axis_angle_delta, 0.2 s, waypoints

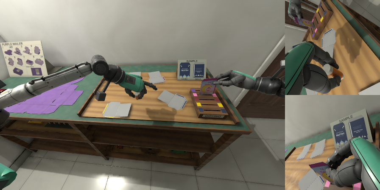R 688 -165 888, -19 92 -33, 98 22 4, 0, tips 15 38 123, 23 49 125, 6 49 124, -10 43 55, -22 42 51. L 521 186 870, 35 12 -93, -20 98 5, 12, tips 15 -31 124, 21 -59 127, 4 -58 126, -20 -135 106, -20 -37 55. Base. Head 18 29. Camera 190 28 1204, 69 27 -67, 30 -95 -7

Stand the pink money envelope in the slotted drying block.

right position: 0.0 0.0 -0.2; thumb: 0.5 3.3 -1.7; index: -0.6 -2.1 -1.2; middle: -0.2 -2.1 -1.6; ring: 0.0 0.0 0.0; little: 0.1 -0.1 0.0
left position: 0.0 0.0 0.0; gripper: 0.0; thumb: 0.1 -1.2 -0.3; index: -0.1 0.8 -0.3; middle: 0.0 0.5 -0.2; ring: 0.0 0.0 0.0; little: 0.0 0.1 0.1
base: 0.0 0.0 0.0
